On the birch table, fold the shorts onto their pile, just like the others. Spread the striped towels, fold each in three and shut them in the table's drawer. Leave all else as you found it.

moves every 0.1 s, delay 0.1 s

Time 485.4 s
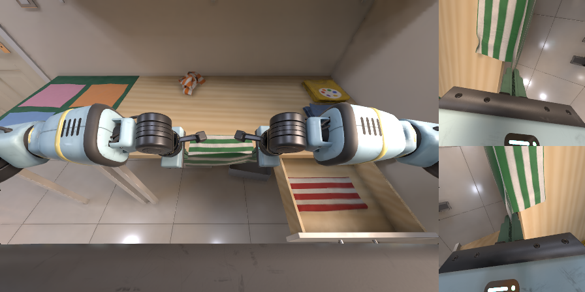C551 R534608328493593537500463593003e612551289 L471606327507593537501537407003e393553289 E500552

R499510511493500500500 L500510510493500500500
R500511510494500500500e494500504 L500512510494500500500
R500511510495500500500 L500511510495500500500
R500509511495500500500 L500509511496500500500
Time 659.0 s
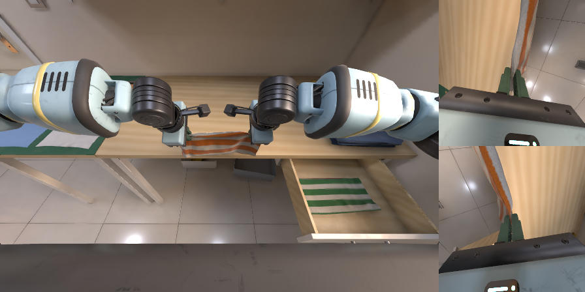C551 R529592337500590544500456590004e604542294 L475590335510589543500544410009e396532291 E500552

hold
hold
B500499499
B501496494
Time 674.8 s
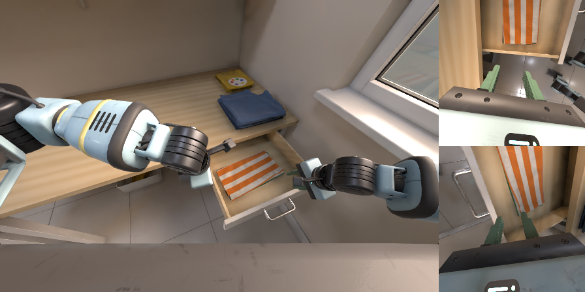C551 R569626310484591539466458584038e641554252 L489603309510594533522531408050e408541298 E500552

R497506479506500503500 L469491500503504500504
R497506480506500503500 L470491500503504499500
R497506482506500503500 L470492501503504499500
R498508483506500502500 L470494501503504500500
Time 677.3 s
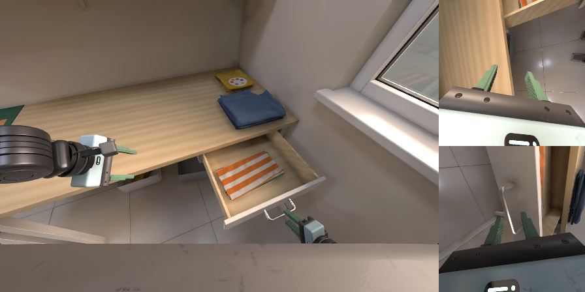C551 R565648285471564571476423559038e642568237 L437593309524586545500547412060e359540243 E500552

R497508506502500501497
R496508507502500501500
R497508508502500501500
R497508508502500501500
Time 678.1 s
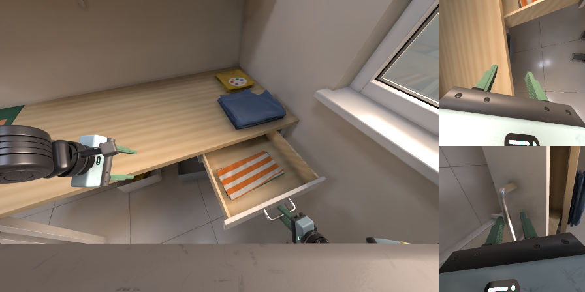C551 R562655291470559575478419555035e639575241 L437593309524586545500547412060e359540243 E500552

hold
hold
R499500500500500500488
hold
R500500500
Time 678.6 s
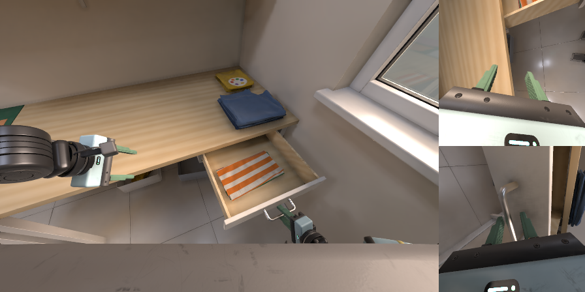C551 R562656291470559575478419554034e638575241 L437593309524586545500547412060e359540243 E500552

hold
R500500500500500500488
hold
hold
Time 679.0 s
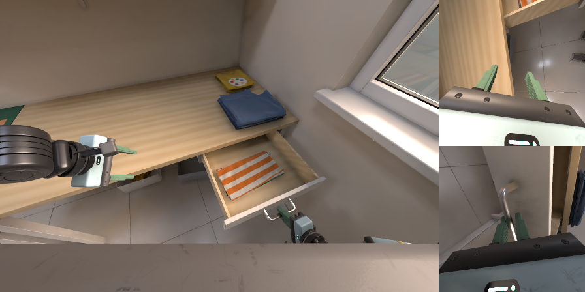C551 R562656291470559575478420555012e638575241 L437593309524586545500547412060e359540243 E500552

hold
R499497501501500501494
R499497501501500501494
R500497501500501501494
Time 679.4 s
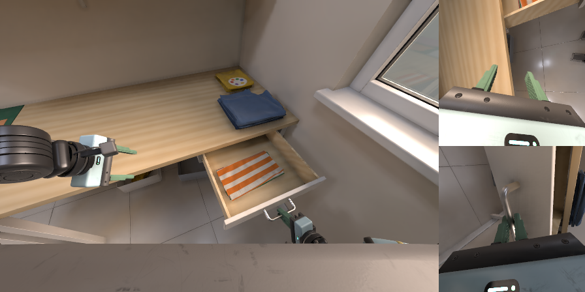C551 R562656291470559575477419554012e638576241 L437593309524586545500547412060e359540243 E500552

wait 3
R498498504
R497498507
R496498511
R494498517
R492498521e494503513
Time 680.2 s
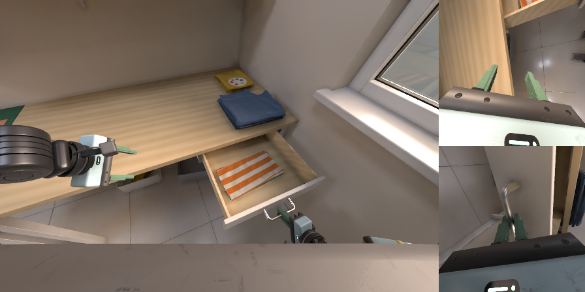C551 R562657292470559575477420555012e638576242 L437593309524586546500547412060e359540244 E500552

R491498522
R491498523
R491498524
R490498525
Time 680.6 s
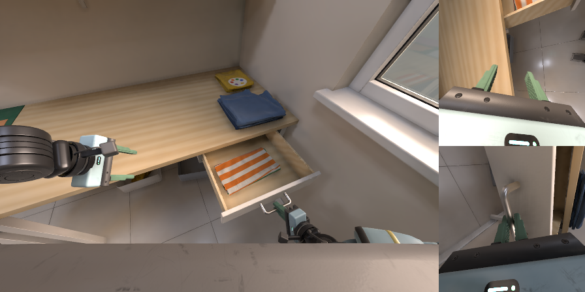C551 R560657298470560574477420555012e636577246 L437593309524586546500547412060e359540244 E500552

R489498527
R488498529
R487498531
R487498532
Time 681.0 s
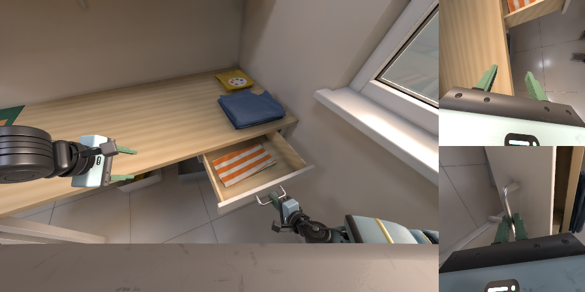C551 R556657306470560574477420555012e633579251 L437593309524586546500547412060e359540244 E500552

R487498532e488503520
R487498532
R486498534
R486497534
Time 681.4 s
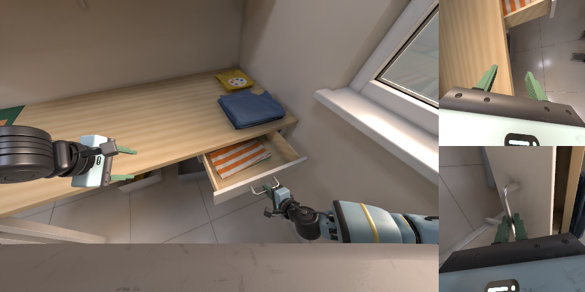C551 R551657319470560574477420555012e627580260 L437593309524586546500547412060e359540244 E500552

R486497534
R486497534
R486497534
R486497533e483501520
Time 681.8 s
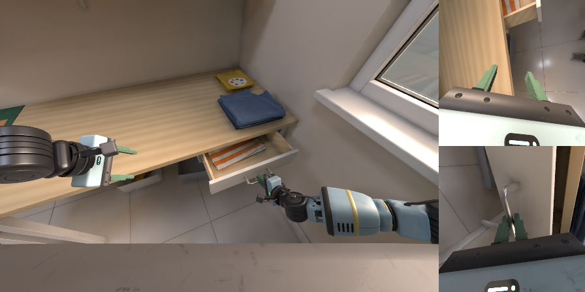C551 R547657329470560574477420555012e623581265 L437593309524586546500547412060e359540244 E500552

R486497533
R486497532
R487497531
R487497530
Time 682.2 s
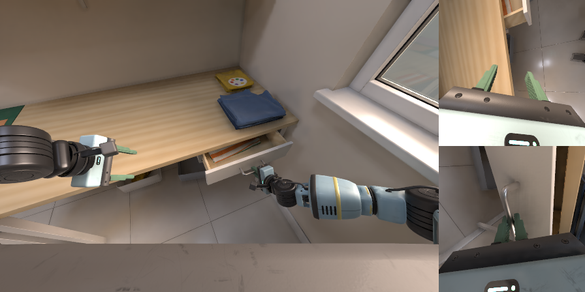C551 R542657340470560574477420555012e617581273 L437593309524586546500547412060e359540244 E500552

R487497529
R488496526
R489496525
R490496523
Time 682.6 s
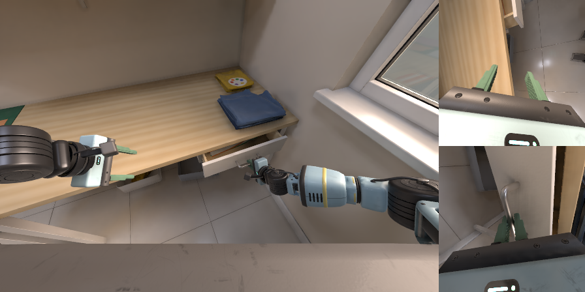C551 R539657350470560574477420555012e611581278 L437593309524586546500547412060e359540244 E500552

R490496522
R491496520
R491496519
R491496518
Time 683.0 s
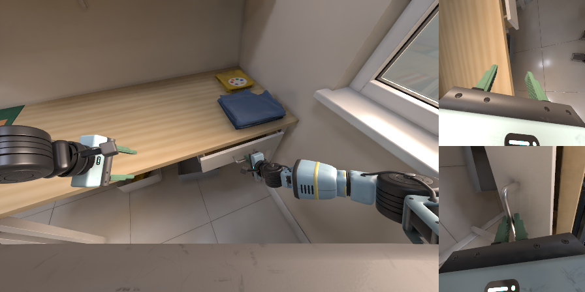C551 R536657356470560574477420555012e606581281 L437593309524586546500547412060e359540244 E500552

R492496518
R492496517e488498509
R493496516
R493496514
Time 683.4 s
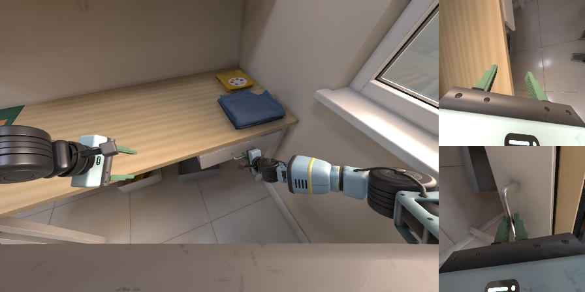C551 R534657361470560574477420555012e603581284 L437593309524586546500547412060e359540244 E500552

R494496511
R495496509
hold
hold
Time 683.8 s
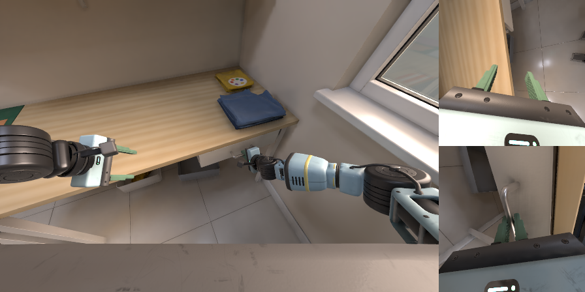C551 R533657363470560574477420555012e601580285 L437593309524586546500547412060e359540244 E500552

hold
R496496508
R495496509
R495496510
R495496511
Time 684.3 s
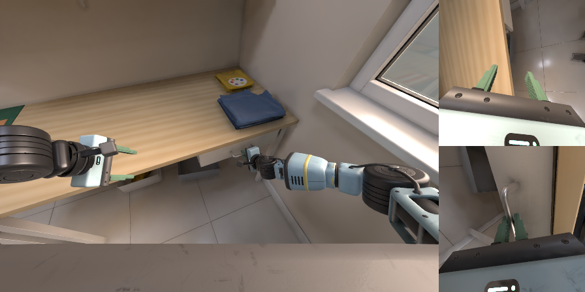C551 R533657364470560574477420555012e600580285 L437593309524586546500547412060e359540244 E500552

R495497511
R495497511
R495497511
R495497511
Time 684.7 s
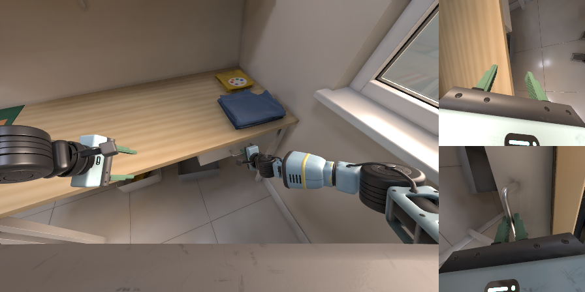C551 R532657366470560574477420555012e599580286 L437593309524586546500547412060e359540244 E500552

R495497511501501501500
R495497513
R495497514
R494497515
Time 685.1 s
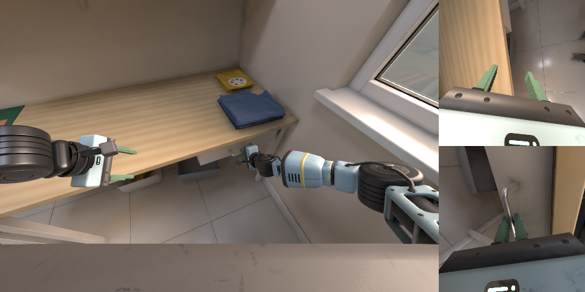C551 R532657366470560574477420555012e598580287 L437592309524586546500547412060e359540244 E500552

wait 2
R496497512
R497497509
R498498506
R499498503
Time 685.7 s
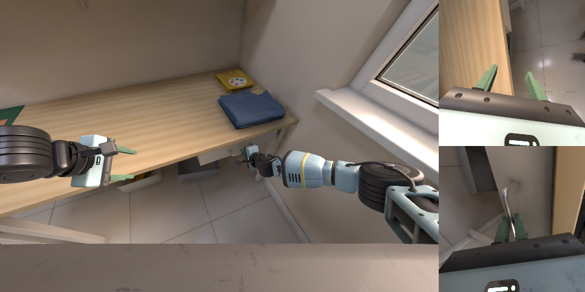C551 R532657366470560574477420555012e599580286 L437593309524586546500547412060e359540244 E500552

hold
hold
hold
R499498502501501501510
R499498502501501501506
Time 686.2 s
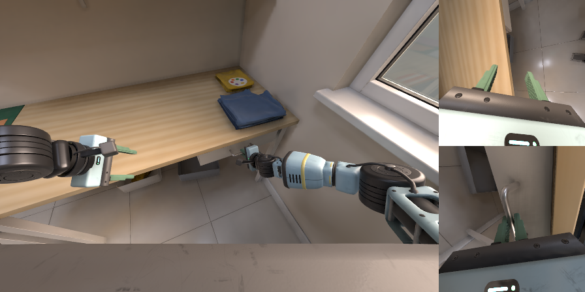C551 R532657366470560574477420555012e599581286 L437593309524586546500547412060e359540243 E500552

hold
hold
R500500500500500500518
hold
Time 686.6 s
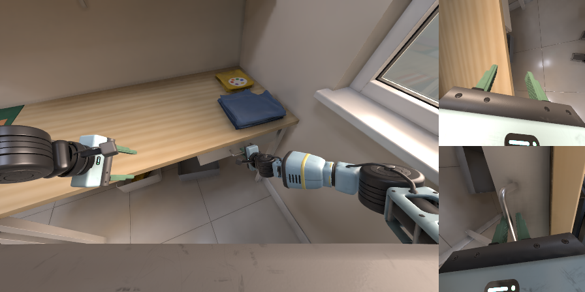C551 R532657366470559575478419555018e599581286 L437593309524586545500547412060e359540243 E500552

hold
R501501499
hold
hold
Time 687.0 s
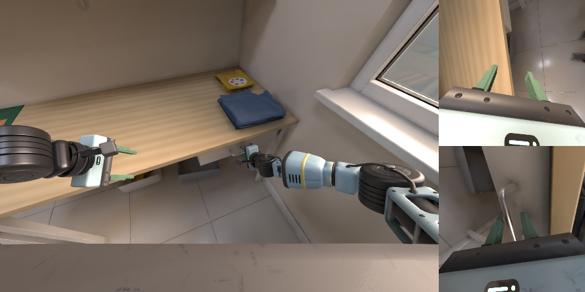C551 R532657366470559575478419555036e599581286 L437593309524586545500547412060e359540243 E500552

hold
R501499498
R501497496
R503494493
R504493491
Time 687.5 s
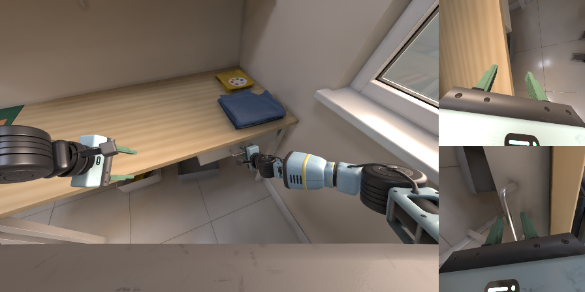C551 R533656365470559575478419555036e601580285 L437593309524586545500547412060e359540243 E500552

R504492490
R504491489500500500504
R505491488
R506491487499500500504
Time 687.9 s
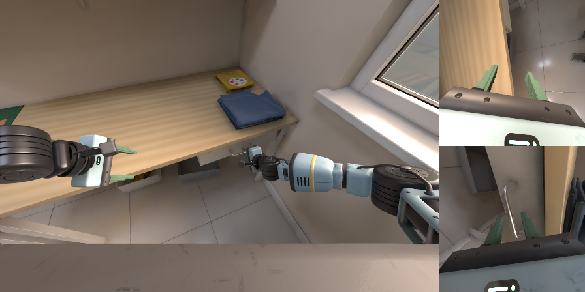C551 R534652361470559575478419555040e605579284 L437593309524586545500547412060e359540243 E500552

R506490485
R506490484499500500505
R508490482498500499500e514488495
R508489481498500499504e515487495
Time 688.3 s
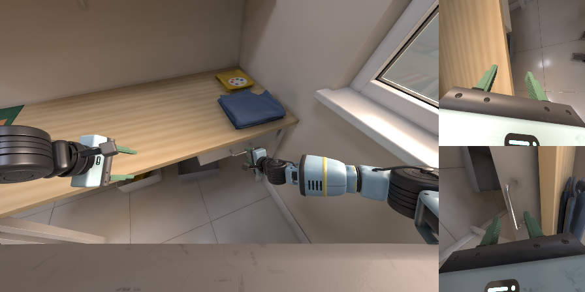C551 R537648353470560574478420556049e613574280 L437593309524586545500547412060e359540243 E500552

R508488479498500499500e516489493
R509488477498500499505e517490491
R510486477e517489489
R510487476498500500500e517490488
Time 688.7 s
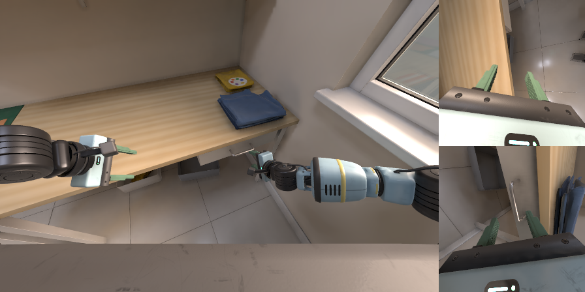C551 R541642343471563573477422558058e620569276 L437593309524586545500547412060e359540243 E500552

R508489480e513492490
R506492485499500499500
R503495492
R500499497500499500503
